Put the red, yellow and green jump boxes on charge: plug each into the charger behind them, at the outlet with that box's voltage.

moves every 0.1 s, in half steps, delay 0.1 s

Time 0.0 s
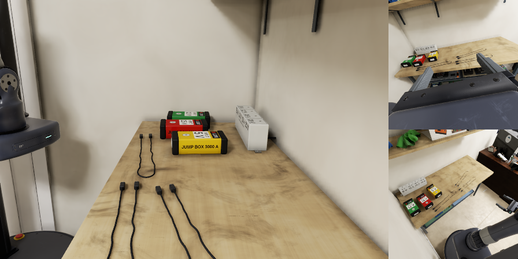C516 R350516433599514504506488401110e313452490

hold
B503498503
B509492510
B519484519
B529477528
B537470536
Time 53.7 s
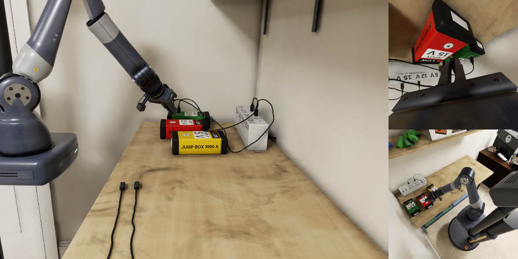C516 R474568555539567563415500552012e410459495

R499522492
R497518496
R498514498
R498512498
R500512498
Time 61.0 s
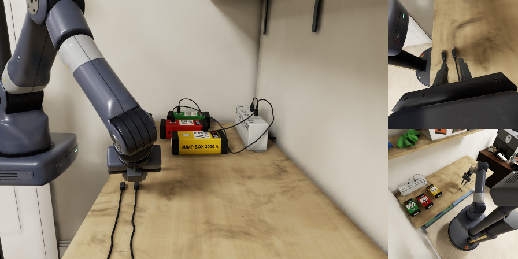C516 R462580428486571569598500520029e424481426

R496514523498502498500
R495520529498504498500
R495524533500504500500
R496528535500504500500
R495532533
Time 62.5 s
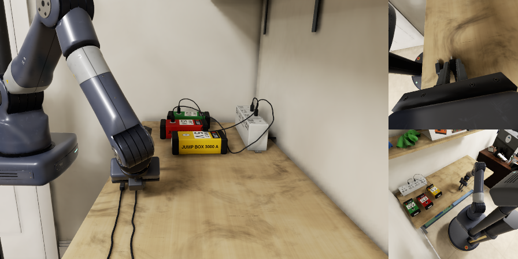C516 R461592440488571569599500516013e427483429

hold
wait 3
R498492502
R499482504498498498500
R501464506490494500500
R501452508480490501500
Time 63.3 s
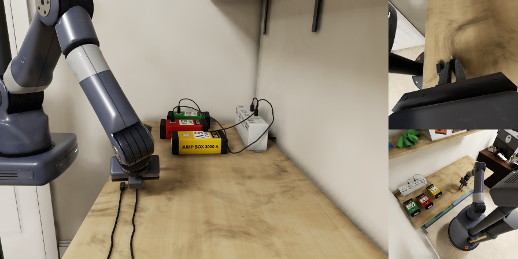C516 R461590441488572569599500517012e427481430

R504448510466484502500
R504452512455480499500
R507454519449474496500
R510456527446470495500
R516462534446468491500
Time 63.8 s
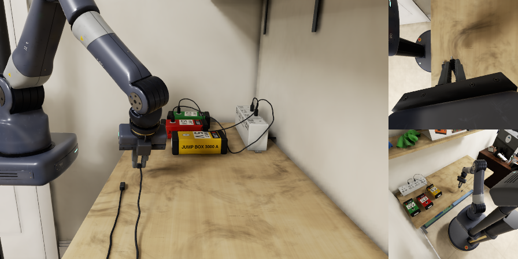C516 R462578444480590539595507532012e420466447

R519466540447466486500
R522470545450462482500
R526472550454460479500
R530476558458460476500
R530482562461458474500
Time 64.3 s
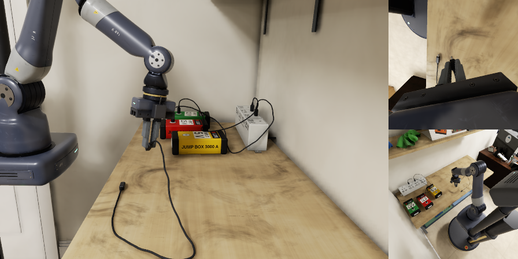C516 R467569455490599487581516556012e410456469

R533484568467456469500
R537486575472452466500
R537486579478450465500
R540486585484450464500
R542486597490448463500
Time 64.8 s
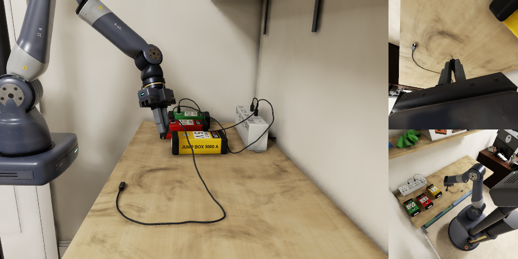C516 R476565474530588462557515581012e403453481

R541486603497446466500
R539488605503446471500
R535490602508452476500
R528494587510462484500
R521498567509472491500
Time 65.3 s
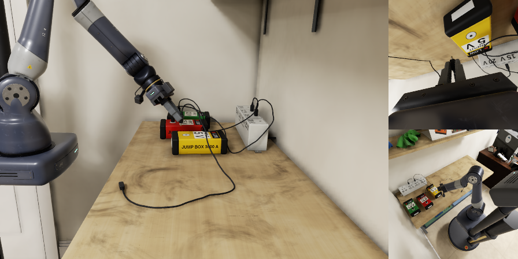C516 R486562502567573485517505598012e401453488

R515500544505482495500
R510502525504492497500
R506510509502496498500
R500520502
R500522498
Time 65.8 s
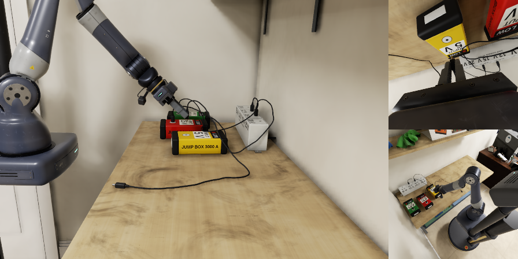C516 R490563514571570499502500600012e403455491

R500516498
R499512496
R497510496
R500506498
R500504498
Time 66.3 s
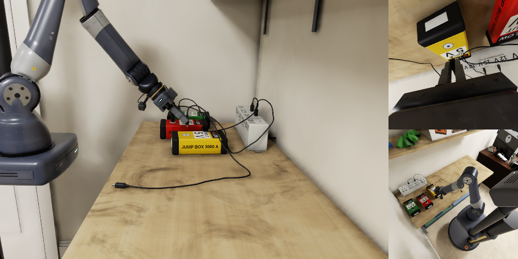C516 R490568514572570499502500600012e407457492

hold
hold
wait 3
R499498496
hold
hold
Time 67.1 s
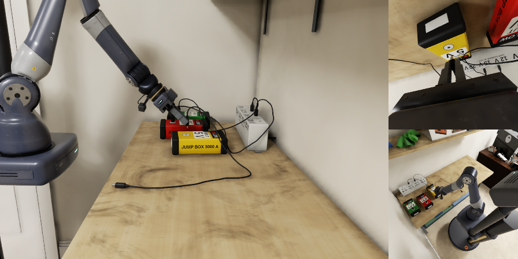C516 R490569513572570499502500600012e407457492

hold
R498510498
R495520497
R495522497
R498520498
R498518498
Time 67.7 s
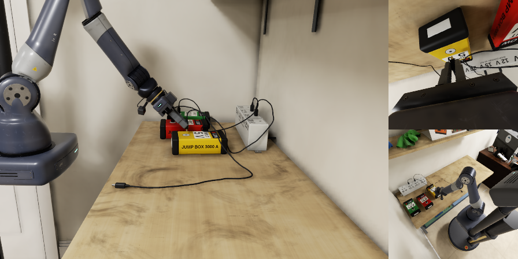C516 R489572513572570499502500600012e410459494

R498514498
R500512498
R502514498
R500518498
R502522498
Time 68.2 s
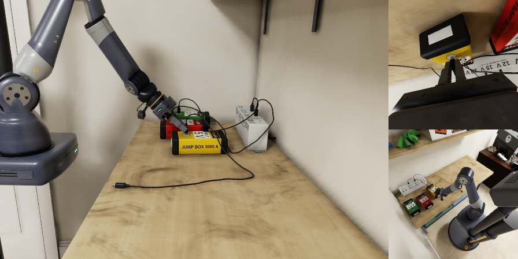C516 R489575513572570498502500600012e412461495

R502522498
R502524498
hold
hold
R500506498
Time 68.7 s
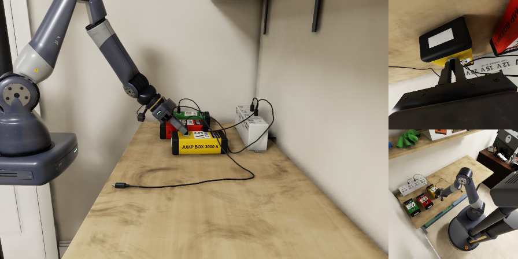C516 R489577513573569498502500600012e414462496

R498498498
R498496498
hold
hold
R498496498500500500517
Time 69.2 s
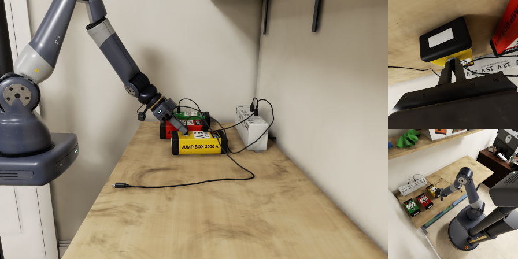C516 R489577513571570498502500600012e413461496

hold
R498498498
hold
hold
hold
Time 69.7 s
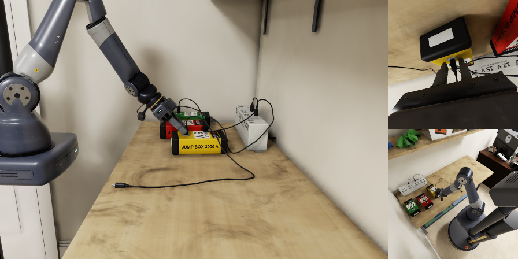C516 R489577513571570498502500600029e413461496

R498500498
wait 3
R492492499
R484484499
R467468499
R455454495496500499500
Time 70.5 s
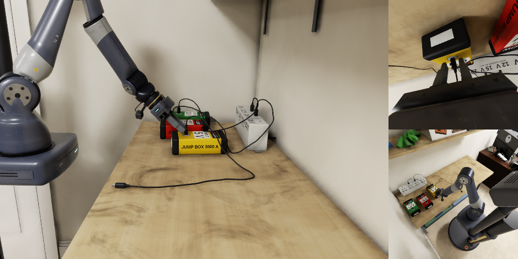C516 R486575513571570498502501600029e411460495

R441440473482500499500
R437438447464500500500
R449460413451508510500
R470486387445516521500
R480504378445522535500
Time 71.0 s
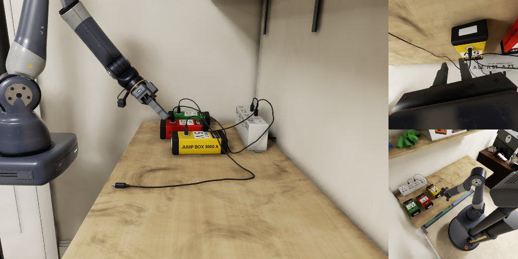C516 R473562499568569476504529596029e394452489

R481510384452526544500
R478514388464528550500
R476514392475530557500
R476516403490532560500
R475518409500532561500
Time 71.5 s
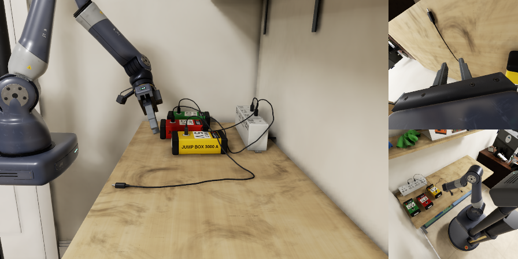C516 R467565470526576441502561579029e403454486

R476520417514530559500
R477522423525528557500
R478524429535524551500
R480526436542522546500
R481526446547520537500
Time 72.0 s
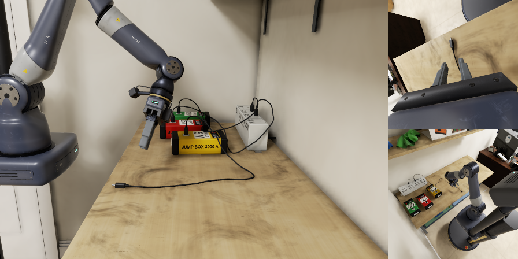C516 R462571450469586458495542591029e419461475

R484524454547516529500
R488520463544512521500
R492518475535508515500
R495512483524506508500
R496506490515504504500
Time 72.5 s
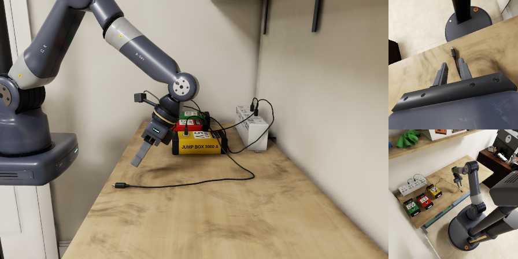C516 R460577440447585497501504600029e429471458

R497504496
R498504498
hold
hold
hold
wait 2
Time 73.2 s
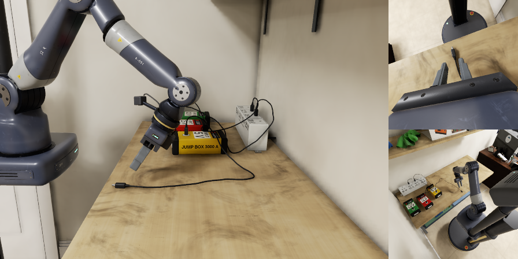C516 R459578439446584501502500600029e431473455

R498500500
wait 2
R496502501
R494506501
R490514502
R486522502
R480530501500502502500
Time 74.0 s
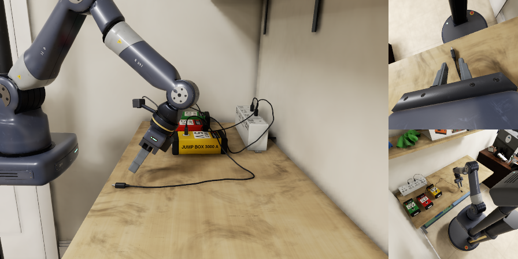C516 R458580439446584501502500600029e431473455

R476534502
R472534503
R470532503
R474528500
R482524501
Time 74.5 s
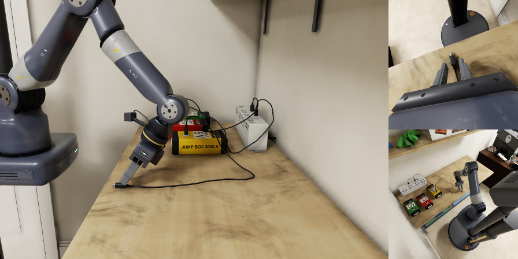C516 R451589440445584502503500600029e433475453

R490516500
R494510501
R496504501
hold
R498500500502500500471
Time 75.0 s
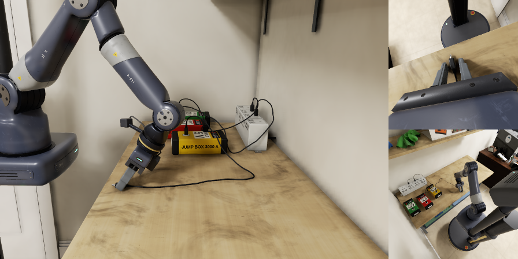C516 R450593440445584502503500600029e434476453

hold
hold
hold
hold
hold
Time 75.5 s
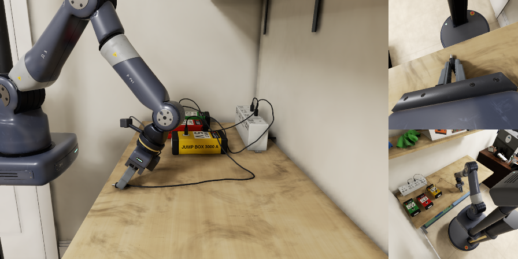C516 R449593440445584502503500600012e434476452

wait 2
R500490500500500498500
R500476502
R503456504497500494500
R505438505496500488500
R507414507494500479500
R513396508493500467500
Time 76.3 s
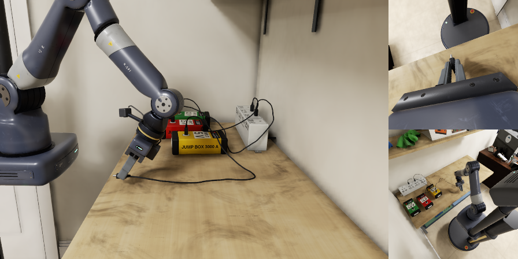C516 R450584440449586501503501600012e428470455

R521386517491498459500
R531384529491494455500
R546390547491486455500
R560404567493482457500
R569430586498478462500
